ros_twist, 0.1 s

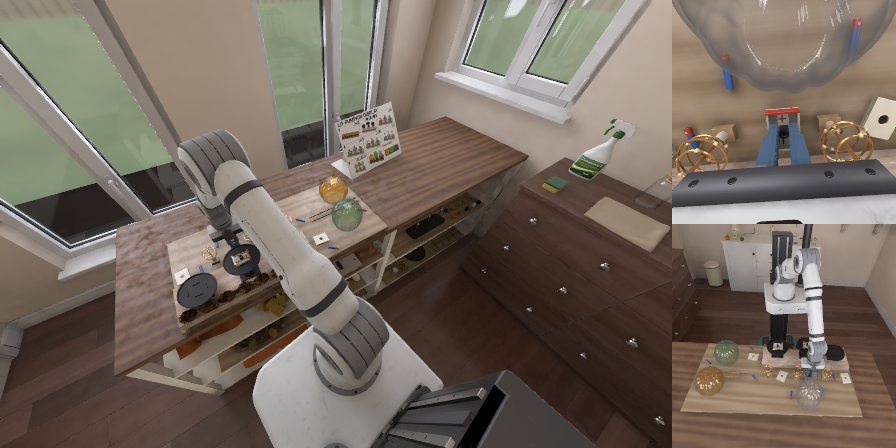R 650 68 57, 1 0 -100, -16 -99 0, 12. Base. Head -40 49. Camera -17 100 791, 50 -42 -76, -64 -77 0

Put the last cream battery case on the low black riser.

twist: {linear: {x: -0.089, y: 0.125, z: 0.159}, angular: {x: 0.03, y: 0.02, z: -1.11}}
gripper: {position: 0.000}
cmd_vel: {linear: {x: 0.000, y: 0.000}, angular: {z: 0.00}}
head: {pan: 0.00, tilt: 0.00}
